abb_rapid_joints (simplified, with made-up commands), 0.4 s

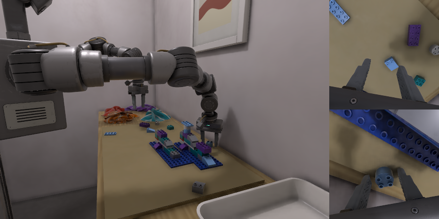R joints 94 28 -116 58 -59 14 102, 694 -327 31, 19 9 -98, -41 91 0, 49. L joints 114 7 -115 85 -70 25 82, 560 82 167, 0 0 -100, 100 7 0, 49. Torso joints 658. Base. Camera 23 -813 361, 62 76 -20, 77 -63 -1
T_ROB_R: MoveAbsJ [93.9,27.7,-116.0,58.3,-58.6,13.5,101.5], v10, fine, tool0;
T_ROB_R: g_MoveTo 49.2;
T_ROB_L: MoveAbsJ [113.7,6.5,-114.8,85.5,-70.1,25.2,82.2], v10, fine, tool0;
T_ROB_L: g_MoveTo 49.5;
Set_torso [658.0];
Set_base [0.0,0.0,0.0];

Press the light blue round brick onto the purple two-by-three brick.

T_ROB_R: MoveAbsJ [93.9,27.8,-116.0,58.5,-58.6,13.4,101.6], v10, fine, tool0;
T_ROB_R: g_MoveTo 0.2;
